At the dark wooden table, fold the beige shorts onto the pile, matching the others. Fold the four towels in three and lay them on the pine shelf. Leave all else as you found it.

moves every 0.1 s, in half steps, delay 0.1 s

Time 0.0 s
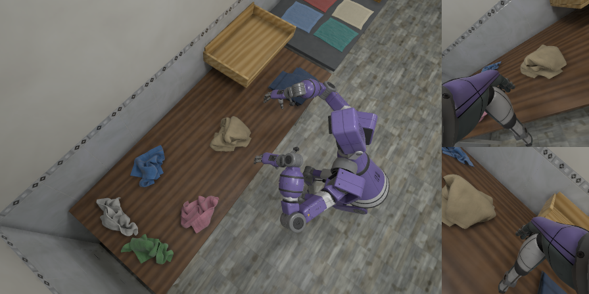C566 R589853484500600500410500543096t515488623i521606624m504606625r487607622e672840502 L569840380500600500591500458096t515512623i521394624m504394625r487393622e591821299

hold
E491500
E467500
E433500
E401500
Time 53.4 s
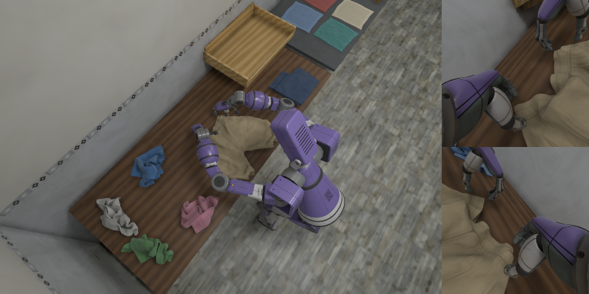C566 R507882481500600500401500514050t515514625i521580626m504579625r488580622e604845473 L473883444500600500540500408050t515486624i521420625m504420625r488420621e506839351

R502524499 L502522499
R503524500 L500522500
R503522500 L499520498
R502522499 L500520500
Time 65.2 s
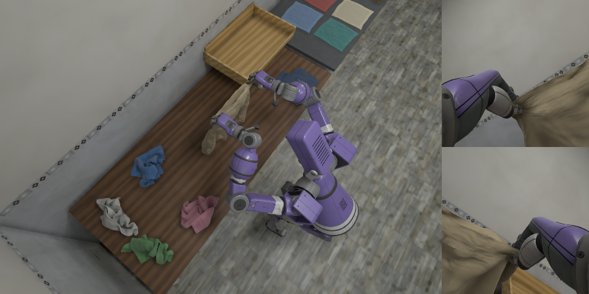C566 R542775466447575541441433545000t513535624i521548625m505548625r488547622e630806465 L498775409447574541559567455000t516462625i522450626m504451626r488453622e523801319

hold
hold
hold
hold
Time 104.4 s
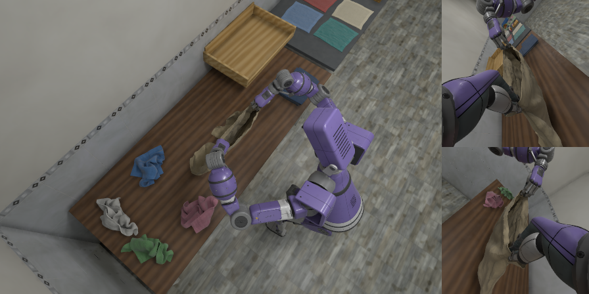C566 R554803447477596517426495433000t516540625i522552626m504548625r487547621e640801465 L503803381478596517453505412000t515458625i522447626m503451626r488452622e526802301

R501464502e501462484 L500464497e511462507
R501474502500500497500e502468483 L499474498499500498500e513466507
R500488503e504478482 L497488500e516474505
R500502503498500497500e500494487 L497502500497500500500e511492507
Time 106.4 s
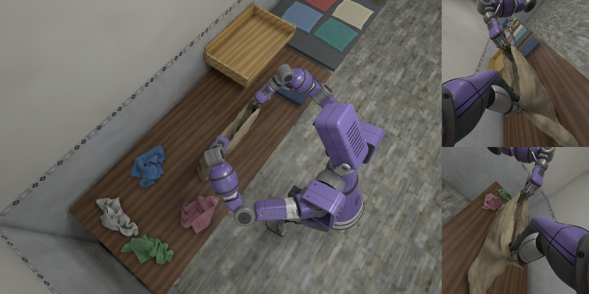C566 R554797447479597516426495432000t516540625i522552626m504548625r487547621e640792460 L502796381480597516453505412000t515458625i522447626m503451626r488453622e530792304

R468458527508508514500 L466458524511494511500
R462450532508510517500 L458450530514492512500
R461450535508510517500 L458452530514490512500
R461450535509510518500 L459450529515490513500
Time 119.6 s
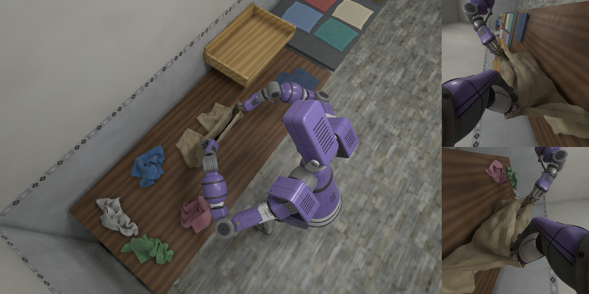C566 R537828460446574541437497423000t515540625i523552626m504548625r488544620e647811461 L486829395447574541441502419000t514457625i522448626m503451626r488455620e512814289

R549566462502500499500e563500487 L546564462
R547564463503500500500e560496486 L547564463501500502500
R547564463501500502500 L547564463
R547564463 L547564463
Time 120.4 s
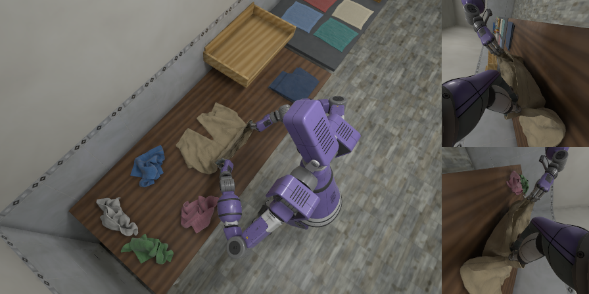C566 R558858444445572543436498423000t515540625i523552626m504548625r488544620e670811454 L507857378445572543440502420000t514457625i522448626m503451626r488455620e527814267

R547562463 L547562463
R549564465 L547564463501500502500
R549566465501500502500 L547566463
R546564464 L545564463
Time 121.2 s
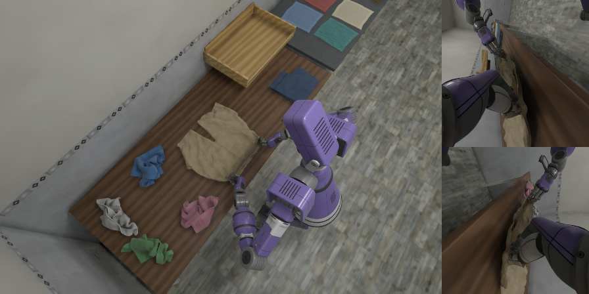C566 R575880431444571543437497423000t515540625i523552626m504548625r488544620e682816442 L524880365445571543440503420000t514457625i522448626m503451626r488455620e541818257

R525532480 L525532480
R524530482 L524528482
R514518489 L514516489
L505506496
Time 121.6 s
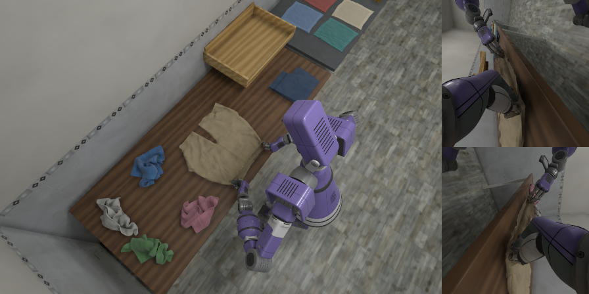C566 R580887427444571544437497423000t515540625i523552626m504548625r488544620e686819436 L529886361445571543440503420000t514457625i522448626m503451626r488455620e547820255

hold
L500500500500500500500
hold
hold
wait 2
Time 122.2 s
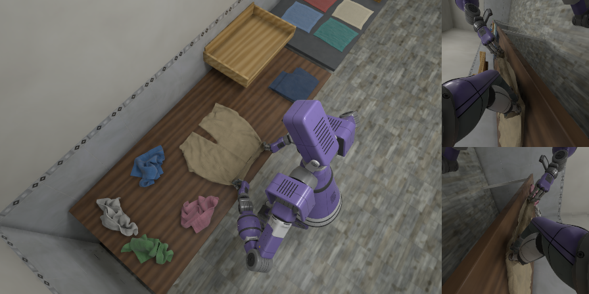C566 R580887427444571543437497423000t515540625i523552626m504548625r488544620e686819436 L529887361445571543440502420000t514457625i522448626m503451626r488455620e547820255

R503504498501500502500 L505506496501500502500
R508510494 L508510494
R511512491501500502500 L509512493501500502500
R508510491 L508510494
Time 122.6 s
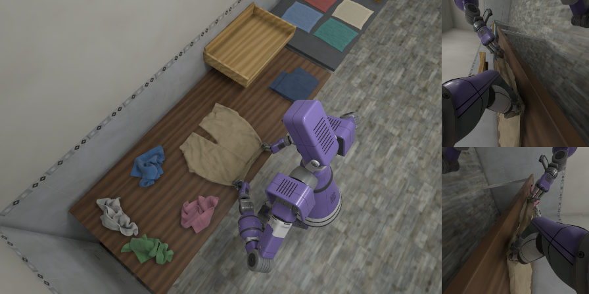C566 R581888426444570544437497423000t515540625i523552626m504548625r488544620e687819435 L530888360444570544440503420000t514457625i522448626m503451626r488455620e549820255

R504506495 L506506495501500502500
R502502499
hold
hold
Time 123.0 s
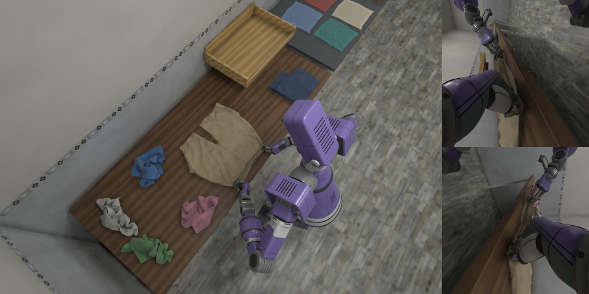C566 R582889425443570544437497423000t515540625i522552626m504548625r488544620e687820433 L531889359443569544440503420000t514457625i522448626m503451626r488455620e551821254

hold
Lt504465484
Rt502523490i497486494m501499498r500505501 L501500502t503477490i498515494m502503497r499495501
R499500498t500503497i499504500m500510500r498516503 Lt501499497i499497499m501491499r499489501
Rt500488499i499512499m500516501r499520502 L501500502t500514499i499488500m501486500r499478503
Rt501484500i500514500m500512500r500516501 Lt500518500i498485500m501488500r500482501
Rt501484500i500514499m500511500r501509499 Lt501519500i498485499m501488500
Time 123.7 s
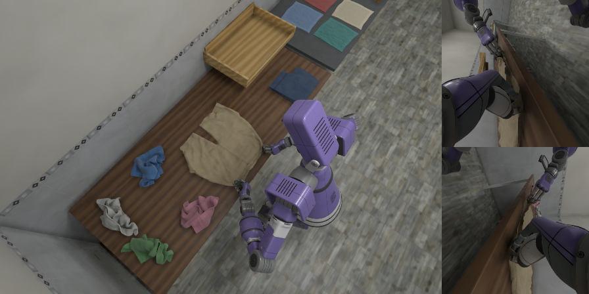C566 R582889425444570544437497423015t515532624i521562626m504562625r487562622e687820433 L531889359443569544440503420013t515467624i522438626m504439625r487436622e551821255

Rt500493500i500506499r501506500 Lt500508500i499494499m500493500r500496499
Rt500499500i500501499m500503500 Lt500501500m500496500
Ri500499500 Li500501500
Li500501500
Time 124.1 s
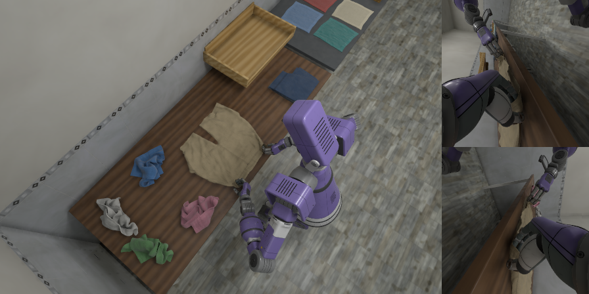C566 R581889425443570544437497423027t515526624i521568625m504567625r488568622e687820433 L531889360443569544440503420027t515474625i521432625m504432625r487432621e551821255

R499500498 L501500502
hold
R500498497 L503498500
R505492494499500498500 L508492497499500498500
R513486487498500497500 L515486491496500495500
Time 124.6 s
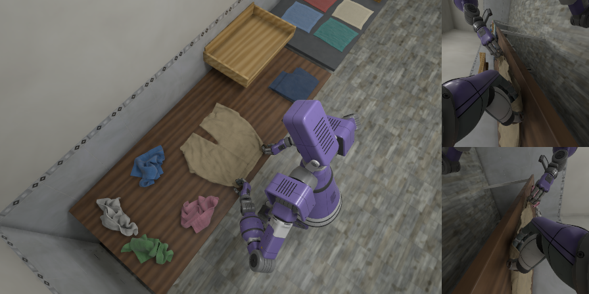C566 R581889424443570544437497423026t515526624i521567625m504567625r488568622e688820433 L531889360443569544440503420026t515474625i521432625m504432625r487432621e551821254

R516484485496500495500 L519484488496500495500
R516484485496500495500 L519482488496500495500
R516484485496500495500 L519484488496500495500
R516480488495502494500 L516482488495498494500
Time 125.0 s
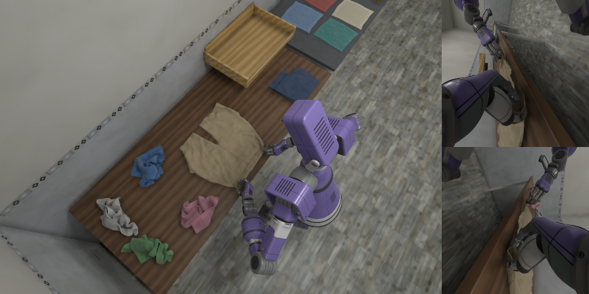C566 R585886421446572542437497423026t515526624i521567625m504567625r488568622e690817433 L535886357446572542440502420026t515474625i521432625m504432625r487432621e552818252

R511472504487508490500 L500472490493492485500
R506464521479516486500 L484462492492484476500
R504460528475518484500 L475460494491482472500
R504458528475518484500e490458536 L475458494489482470500
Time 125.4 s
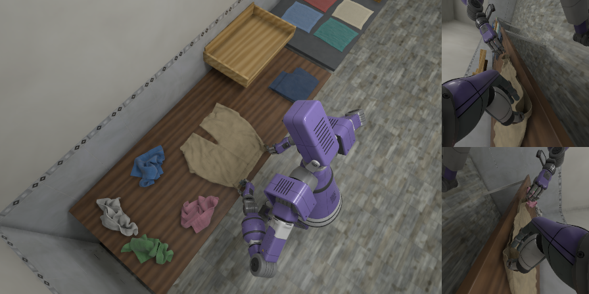C566 R588879423456582537430494429026t515526624i521567625m504567625r488568622e690809439 L535879354454582534448506415026t515474625i521432625m504432625r487432621e547811250

R504460528477520483500e490456536 L477458493489480473500e468468502
R504458528477520483500e483446541 L477458493489480473500e468466502
R504458528475518484500e479436544 L477460493491482472500e462458504
R504460528475518484500e476426544 L475460491491482472500
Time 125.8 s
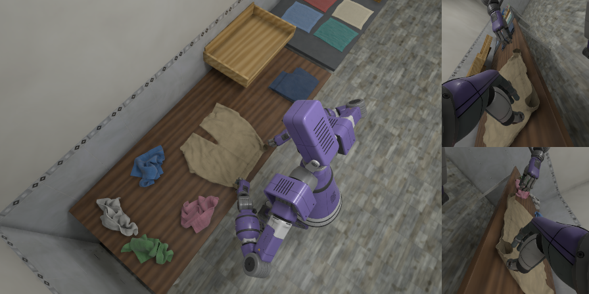C566 R589871428470591528421492439026t515526624i521567625m504567625r488568622e688800445 L531871353466592522461508408026t515474625i521432625m504432625r487432621e541805251

R502462529477520483500e481442530 L475460491489482473500
R502462526478518484500 L477462493490482475500
R502478516485510491500 L488478497495488484500
L497492500
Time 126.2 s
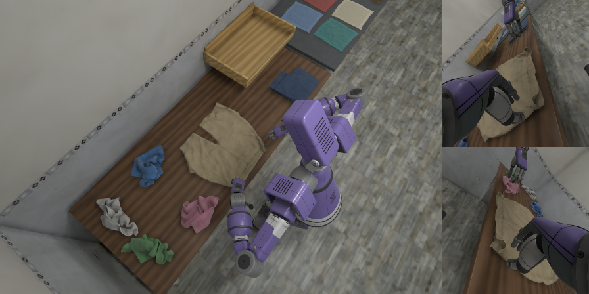C566 R590862433486598512412493454026t515526624i521567625m504567625r488568622e685788452 L526862350486598511476508403026t515474625i521432625m504432625r487432621e532793252

hold
R500498500
hold
hold
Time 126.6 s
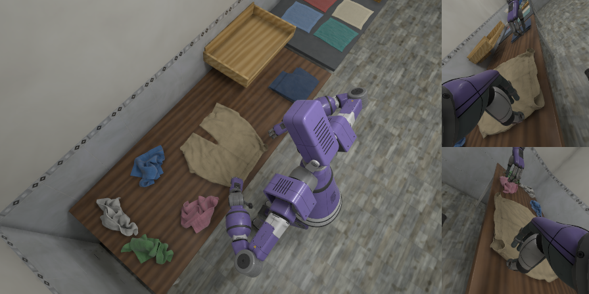C566 R590862433486598511411493454026t515526624i521567625m504567625r488568622e685788451 L526861350487598511477508403026t515474625i521432625m504432625r487432621e532793252

hold
Re502508496
Re507520489
Re514532482
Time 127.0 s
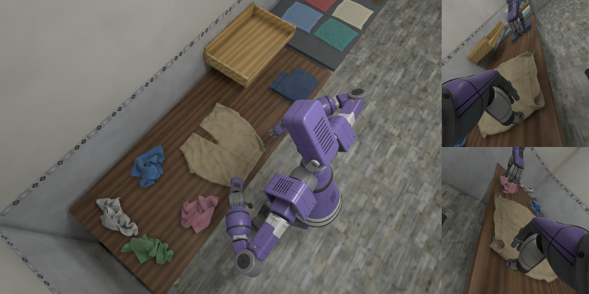C566 R590862433486598511412493454026t515526624i521567625m504567625r488568622e686789451 L526861350486598511477508403026t515474625i521432625m504432625r487432621e532793252

R500500500e514538479
R494498502500502500500t500503500i500497500m500497500r500496500e508536484 L496498501
R471492515497510500500t500505500i500495500m500496500r500495500e485528504 L479488509498498497500e477482513
R446484529494518502500m500496500r500495500e467546510 L461476515496498495500e473490518
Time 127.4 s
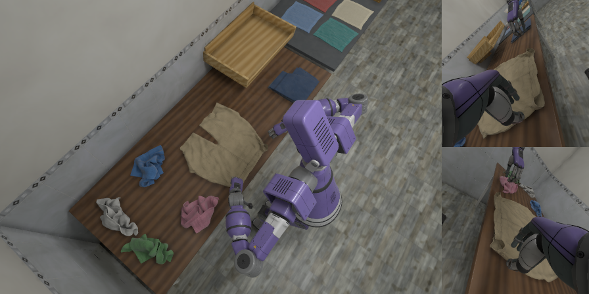C566 R590862434486598511411492455025t515527624i521567625m504567625r488567622e688796447 L526861351486598511477508403026t515474625i521432625m504432625r487432621e532793252

R431482536492522503500t500504500i500495500m500496500r500495500e460572503 L450472521496496495500e485520517
R423480537492524503500t500504500i500495500m500496500r500495500 L449470522496496495500e492546519
R418474538494526505500m500496500 L447464523496496495500e490554526
R417474539494526505500i500498499m500499500 L444466526495496494500e483554536
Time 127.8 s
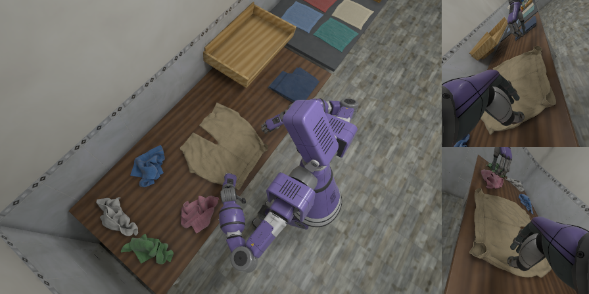C566 R576858440486599508405489469014t515532624i521561625m504561625r488561622e679810448 L516855354490599508480505402026t515474625i521432625m504432625r487432621e528796256

R419474540494526505500t501509497i500495498m500498499 L444466526495496494500e478546543
R421476539494526505500t500502500i500499500m500499500 L446464525496496495500
R421478539492526503500t500506498i500496499m500498499 L447466523496498495500
R421476539492526503500t501509497i500495498m500497499 L444466523496498495500
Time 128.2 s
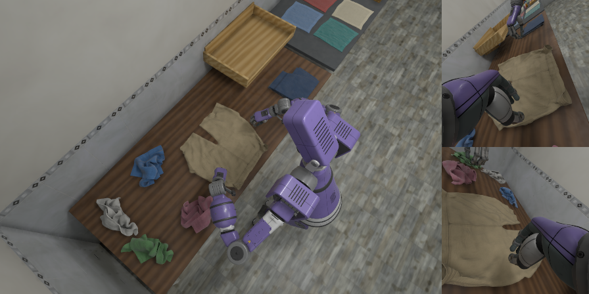C566 R556852450485599505401485492005t516538623i521556624m504559625r488559622e656826449 L503847360495600503483502401026t515474625i521432625m504432625r487432621e522808268

R419476540494526505500t499497501i500503501m500501501 L443466524497496492500
R421476541494526505500t500498501i500502501m500501501 L446466525495494494500
R423490537498526507500i500502501 L453474521
R425510533503524510500t500497501i500502500 L463488514499498498500
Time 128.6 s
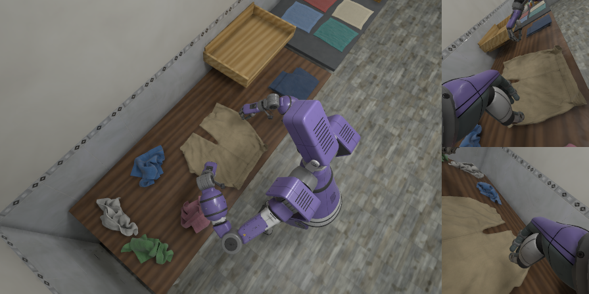C566 R538847459483598502402483513004t515539623i521557625m504559625r488559622e638830449 L491840365500600500486500401026t515474625i521432625m504432625r487432621e516811279

R429524530505522514500i500502501 L472498509
R428528531507522515500 L473500508
R429530532507524515500 L475500510
R428528531507524515500 L472500509
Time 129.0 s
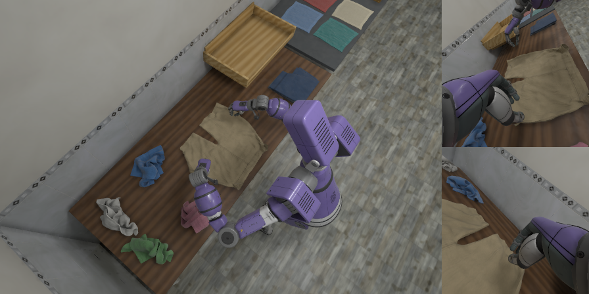C566 R522852466475596509408474528007t515536624i521559626m504559625r488559622e625835443 L485839368501600500486500401026t515474625i521432625m504432625r487432621e513812284

R426530532507522515500t500499500 L472500509
R428530531505522514500 L473500511
R427530534505524514500 L475500510
R427530534508524514500 L473500508
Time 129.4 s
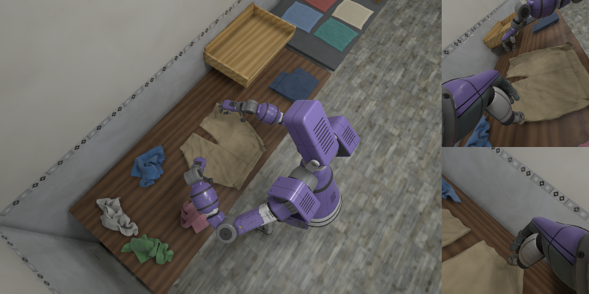C566 R505858473468593517417464543008t515535624i521559626m504559625r488559622e610837436 L479839370501600500486500401026t515474625i521432625m504432625r487432621e511812289

R449522522506516511500e452492477 L479500506
R479510509504508505500e482494493
hold
R503502500
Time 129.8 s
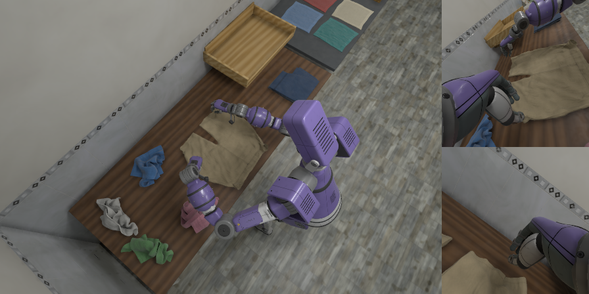C566 R496861477465591523424458549008t515535624i521559626m504559625r488559622e603835433 L475839371501600500486500401026t515474625i521432625m504432625r487432621e511812291

L500500500
R500514500e499514496 L500510500
R503534500499500498500e497538490 L500530500499500498500e497532502
R504552499e495562486 L502548499e495554504
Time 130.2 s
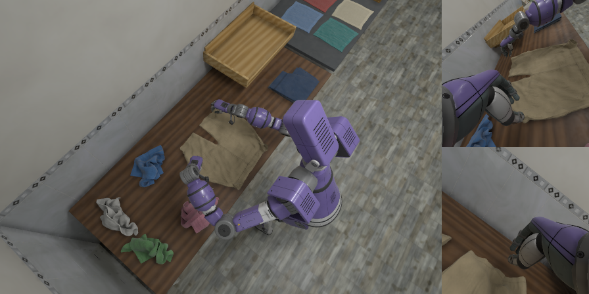C566 R496862477465591523424458549008t515535624i521559626m504559625r488559622e603836432 L475840371500600500486500401026t515474625i521432625m504432625r487432621e511813291

R502554499e493570485 L500552500e496560501
R500548500500500500500e492566486 L499550498e496556501
R498536501e493560491 L499540498e494550499
R498528501501500502500e492556493 L500530500e493546501
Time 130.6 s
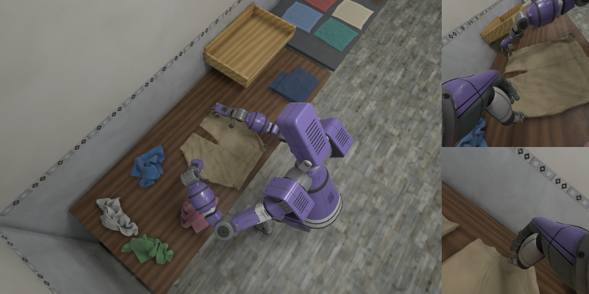C566 R497876476466591522423460550008t515535624i521559626m504559625r488559622e601854429 L476853371501600499486499401026t515474625i521432625m504432625r487432621e510828291

R497520502e492552493 L498522501501500502500e491542502
R497506502502500503500e491542495 L498512501e491532502
R498496501e494520495 L498500501501500502500
hold
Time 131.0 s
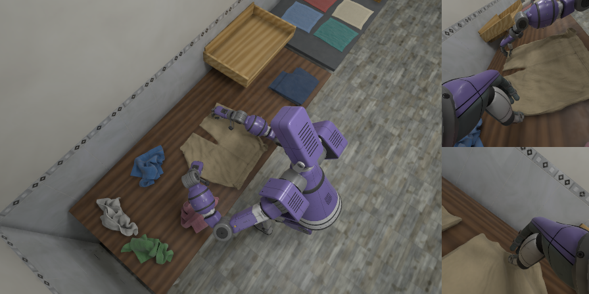C566 R496879477464591523424458549008t515535624i521559626m504559625r488559622e600862427 L475857371500600500486500401026t515474625i521432625m504432625r487432621e508835292

hold
hold
hold
Re505496514
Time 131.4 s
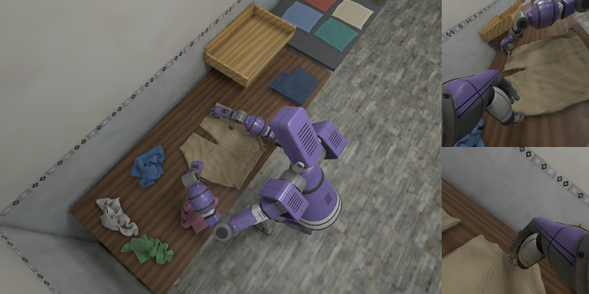C566 R496879477464590523424457549008t515535624i521559626m504559625r488559622e600862427 L475856371500600500486500401026t515474625i521432625m504432625r487432621e508834292

R500500500e515488536
Re523480553
Re524474557
R499502498e519470554
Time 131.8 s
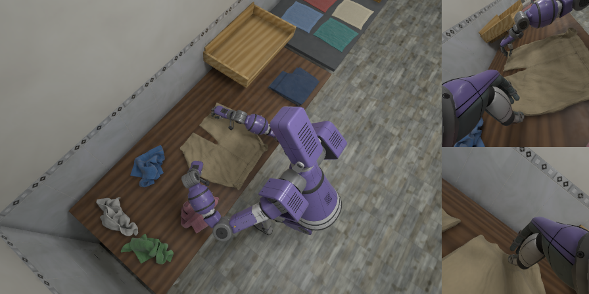C566 R496879477464590524424457549008t515535624i521559626m504559625r488559622e603860434 L475856371500600500486500401026t515474625i521432625m504432625r487432621e508834292

Re516466551
Re514462550
Re511462547
Re507458545
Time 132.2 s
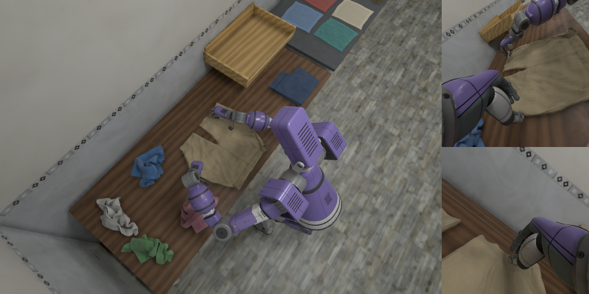C566 R496879477464590524424457549008t515535624i521559626m504559625r488559622e606852445 L475856371500600500486500401026t515474625i521432625m504432625r487432621e508834292

Re505464536
R501500502
hold
hold
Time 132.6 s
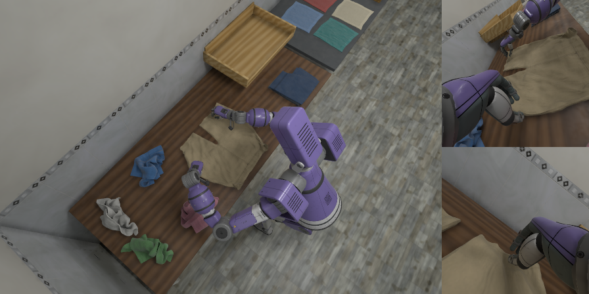C566 R496879477464590523424457549008t515535624i521559626m504559625r488559622e607846453 L475857371500600500486500401026t515474625i521432625m504432625r487432621e508835292

hold
R497514512
R492526526500502500500
R489530531500504500500
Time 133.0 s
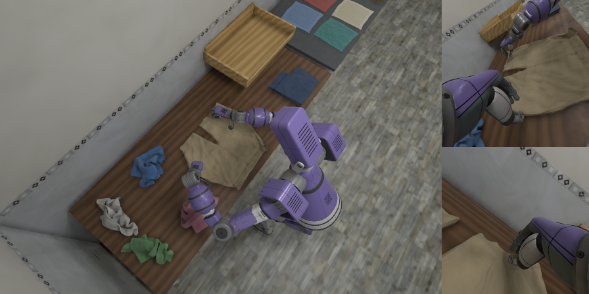C566 R495882480465591523424458550008t515535624i521559626m504559625r488559622e606846452 L475856371500600500486500401026t515474625i521432625m504432625r487432621e508835292

R489532531500504500500
R491530530
R493528531500502500500
R502516532500504500500
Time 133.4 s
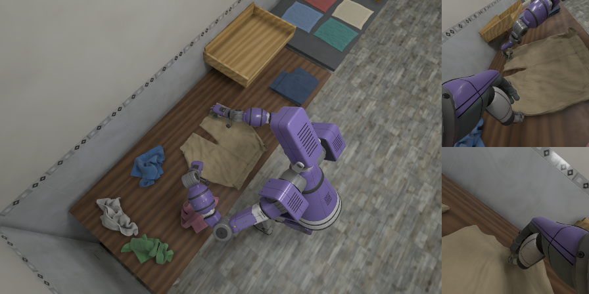C566 R493888487465591524425458551008t515535624i521559626m504559625r488559622e602846450 L475856371500600500486500401026t515474625i521432625m504432625r487432621e508835292

R507506532500504500500
R512502531500504500500
R514502535500504500500
R513500533500504500500
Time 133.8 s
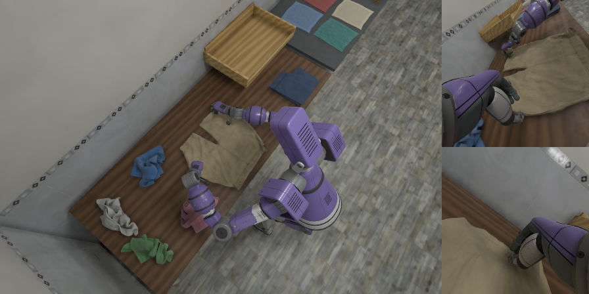C566 R495889494466591525427458554008t516535624i521559626m504559625r488559622e602844451 L475856371500600500486500401026t515474625i521432625m504432625r487432621e508835292

R513500533500504500500
R513502533e500486510
R513502533500502500500e500484510
R515502532t499500501
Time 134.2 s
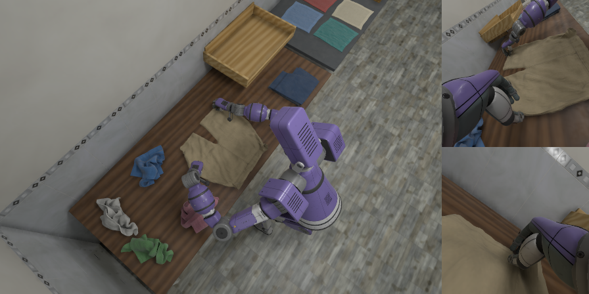C566 R498889501467591526428458555008t516535624i521559626m504559625r488559622e602842453 L475856371500600500486500401026t515474625i521432625m504432625r487432621e508834292

R515502532500502500500
R516502533
R517502532t498499500
R517502532
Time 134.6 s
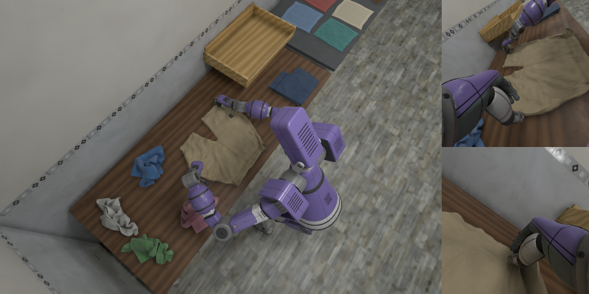C566 R502889508467591526429458556007t516536625i521559626m504559625r488559622e603840455 L475857371500600500486500401026t515474625i521432625m504432625r487432621e508834292

R515502532t497499500
R515502532
R516498531t497499500
R517478515500496500500t498498500
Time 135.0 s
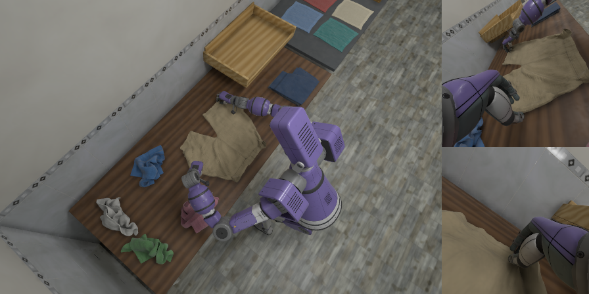C566 R505889515467591526429458556008t515536625i521559626m504559625r488559622e603837457 L475857371500600500486500401026t515474625i521432625m504432625r487432621e508834292

R516454498500494500500
R514442489500494500500
R517442482500492500500t501501500
R529454459498484494500e560472532
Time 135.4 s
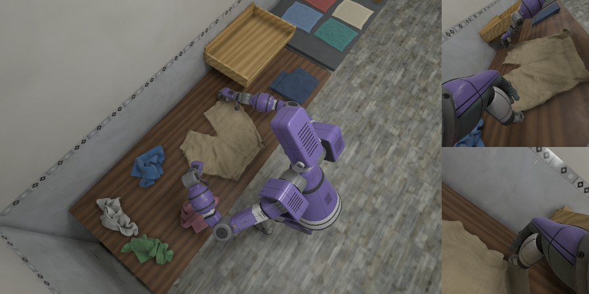C566 R508879514466591525427458553009t514534625i521559626m504559625r488559622e610835461 L475856371500600500486500401026t515474625i521432625m504432625r487432621e508834292

R544468433496478488500e575468531
R554474420495476486500t501500500e576466527
R555472417493474488500
R550474418493474488500
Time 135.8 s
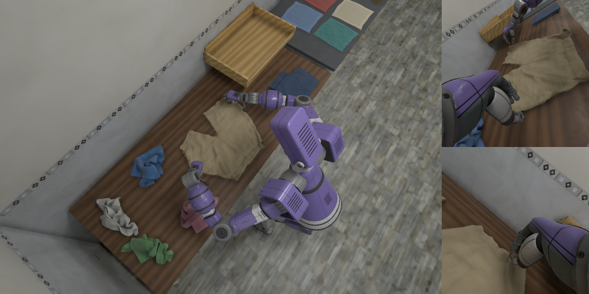C566 R518872499470594518416465541008t515535625i521559626m504559625r488559622e625828467 L475856371500600500486500401026t515474625i521432625m504432625r487432621e508834292

R550474418492476486500 L500500500
R551474420493476485500
R553472418495474486500
R551472420493474488500
